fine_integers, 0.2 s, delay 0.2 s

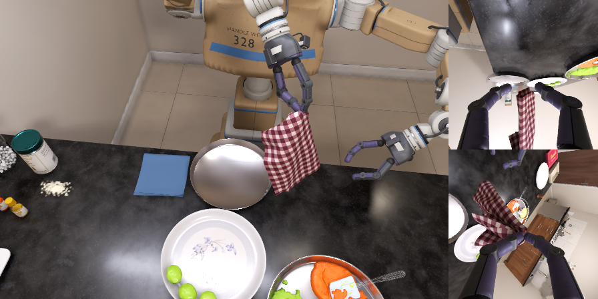R 532 84 368, 63 42 -66, 41 53 74, 0, tips 0 -7 146, 0 8 147. L 506 276 123, 20 -74 -64, 97 25 1, 40, tips 0 28 146, 0 -28 146. Camera 1024 -19 867, -58 -7 -81, -11 99 0
53204,8378,36797,9353,23193,9475,0,0,-750,14605,0,841,14698,50576,27559,12329,14478,18650,-6656,3969,0,2835,14613,0,-2793,14633

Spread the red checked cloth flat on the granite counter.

53187,8382,36805,9349,23190,9471,0,0,1954,12934,0,-3030,12022,50564,27568,12327,14478,18654,-6651,3967,0,2824,14630,0,-2805,14626
